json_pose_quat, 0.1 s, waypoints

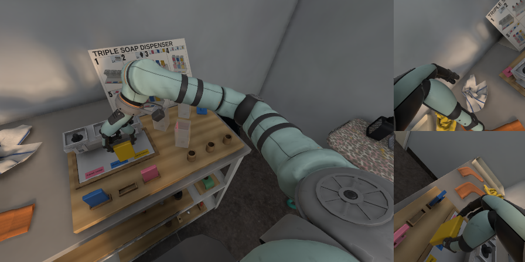R 453 -19 1004, 0 0 -100, -1 100 0, 27, tips 13 12 104, 13 67 105, 5 37 54. L 498 263 1241, 0 0 -100, -100 0 0, 81, tips 13 10 103, 18 -89 104, 3 -90 105. Base. Head -31 41. Camera 129 -42 1369, 55 -39 -74, -51 -86 7
{"right": {"position": [0.453, -0.019, 1.004], "rotation": [0.000, -0.007, 1.000, 0.000], "gripper": 0.027, "thumb": [0.013, 0.012, 0.104], "index": [0.013, 0.067, 0.105], "middle": [0.005, 0.037, 0.054]}, "left": {"position": [0.498, 0.263, 1.241], "rotation": [0.000, -0.707, 0.707, 0.001], "gripper": 0.081, "thumb": [0.013, 0.010, 0.103], "index": [0.018, -0.089, 0.104], "middle": [0.003, -0.090, 0.105]}, "base": [0.000, 0.000, 0.000], "head": [-0.541, 0.724]}

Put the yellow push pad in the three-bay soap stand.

{"right": {"position": [0.513, -0.058, 1.018], "rotation": [-0.004, -0.001, 1.000, -0.001], "gripper": 0.013, "thumb": [0.014, 0.030, 0.101], "index": [0.015, 0.050, 0.102], "middle": [0.005, 0.037, 0.053]}, "left": {"position": [0.498, 0.264, 1.241]}, "head": [-0.545, 0.720]}
